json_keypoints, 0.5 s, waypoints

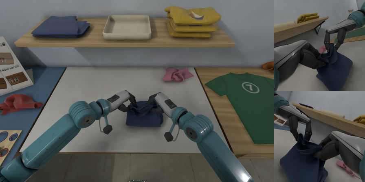R 446 -55 135, 37 50 -78, 79 27 55, 1, tips 15 33 125, 21 49 125, 8 49 126. L 441 13 136, 18 -52 -83, -75 48 -46, 1, tips 16 -33 125, 22 -49 125, 8 -49 126. Base. Head 0 50. Camera 130 0 606, 65 0 -76, 0 -100 0
{"right": {"points": [401.6, -115.3, 228.9, 437.5, -57.6, 129.5, 454.1, -51.9, 141.0], "thumb": [15.4, 32.9, 125.2], "index": [21.2, 49.1, 125.2], "middle": [8.1, 48.6, 126.2]}, "left": {"points": [419.1, 76.2, 236.0, 432.7, 18.3, 131.3, 448.4, 8.3, 140.9], "thumb": [16.2, -33.2, 125.5], "index": [22.5, -48.7, 125.2], "middle": [8.1, -49.4, 126.5]}, "base": [0.0, 0.0, 0.000], "head": [-0.001, 0.867]}

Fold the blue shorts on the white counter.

{"right": {"points": [416.2, -115.3, 231.0, 447.7, -57.5, 130.1, 464.0, -52.0, 140.4], "thumb": [18.1, 63.9, 112.5], "index": [18.9, 31.4, 116.3], "middle": [4.7, 37.5, 119.6]}, "left": {"points": [433.1, 76.3, 234.8, 442.9, 18.1, 129.8, 458.2, 8.6, 138.4], "thumb": [18.6, -63.7, 113.3], "index": [18.3, -30.9, 116.8], "middle": [5.1, -38.0, 120.3]}, "base": [-0.1, 0.0, 0.000], "head": [-0.001, 0.864]}
